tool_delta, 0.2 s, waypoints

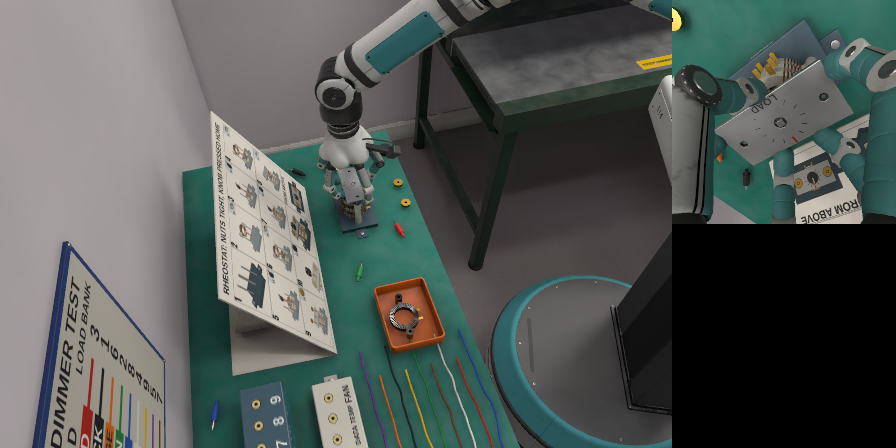R -27 789 730, 4 100 0, -98 4 -21, 49, tips 0 -34 146, 54 -18 147, 19 25 146, -19 26 146, -54 -18 146. Camera 884, -6 78 62, 100 7 0

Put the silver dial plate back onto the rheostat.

R500501506500500500485t500508498i491503499m500492498r501493498l509502499
